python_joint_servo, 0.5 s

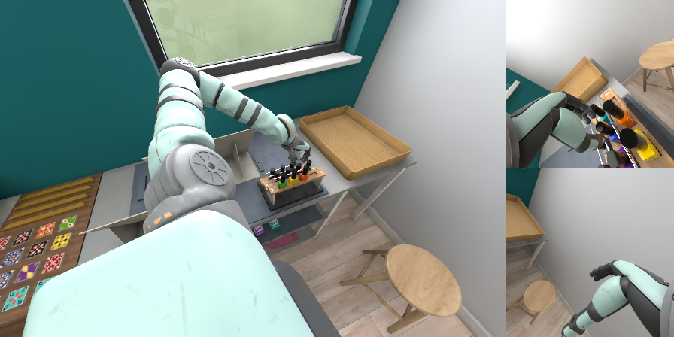R joints 117 73 -76 100 -120 102 -158, 495 -199 558, 0 0 -100, 100 0 0, 81, tips 13 -10 103, 18 89 104, 3 90 105. L joints 52 97 -76 122 56 -41 75, 418 374 184, -2 -1 -100, -100 4 2, 28, tips 13 -19 104, 18 -60 105, 4 -60 105. Torso joints 309. Base. Head 60 48. Camera 65 69 674, 29 58 -76, 86 -50 -6
right.servo_j([2.043, 1.271, -1.321, 1.742, -2.096, 1.777, -2.749])
right.gripper.move(0.081)
right.move_thumb(0.013, -0.010, 0.103)
right.move_index(0.018, 0.089, 0.104)
right.move_middle(0.003, 0.090, 0.105)
left.servo_j([0.910, 1.684, -1.328, 2.128, 0.975, -0.723, 1.312])
left.gripper.move(0.028)
left.move_thumb(0.013, -0.019, 0.104)
left.move_index(0.018, -0.060, 0.105)
left.move_middle(0.004, -0.060, 0.105)
torso.move(0.309)
base.move(0.000, 0.000, 0.000)
head.move(1.045, 0.837)

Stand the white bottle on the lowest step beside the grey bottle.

right.servo_j([2.042, 1.269, -1.321, 1.737, -2.096, 1.775, -2.750])
left.servo_j([0.920, 1.979, -1.452, 2.210, 1.841, -0.328, -0.178])
left.gripper.move(0.030)
left.move_thumb(0.013, -0.018, 0.104)
left.move_index(0.018, -0.061, 0.105)
head.move(1.043, 0.836)
